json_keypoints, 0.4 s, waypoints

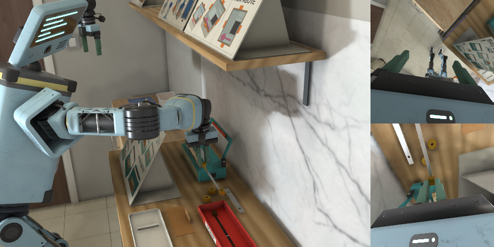R 479 -487 123, 4 -1 -100, -89 46 -4, 16. L 451 192 455, 0 0 -100, 0 -100 0, 110. Base. Camera -401 -1426 799, 60 70 -38, 74 -67 -5
{"right": {"points": [474.9, -485.5, 243.3, 494.9, -495.3, 124.1, 463.4, -479.0, 122.8]}, "left": {"points": [450.8, 192.3, 575.3, 450.8, 127.3, 455.3, 450.8, 257.3, 455.4]}, "base": [0.0, 0.0, 0.000]}

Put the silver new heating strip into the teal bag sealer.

{"right": {"points": [544.4, -348.9, 242.2, 555.9, -353.8, 122.4, 537.7, -344.4, 122.0]}, "left": {"points": [450.9, 192.4, 575.4, 450.9, 127.4, 455.5, 450.9, 257.4, 455.4]}, "base": [-0.1, 0.0, 0.000]}
